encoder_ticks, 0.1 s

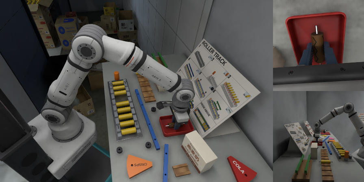R joints 60 28 97 0 55 -14, 331 -476 20, 1 0 -100, 73 68 0, 23. Torso joints 360. Base. Camera -152 -588 683, 60 41 -69, 56 -83 -1
2736,2369,3151,2052,2670,1894,23,360,0,0,2048

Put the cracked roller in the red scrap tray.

2736,2370,3151,2052,2669,1894,38,360,0,0,2048
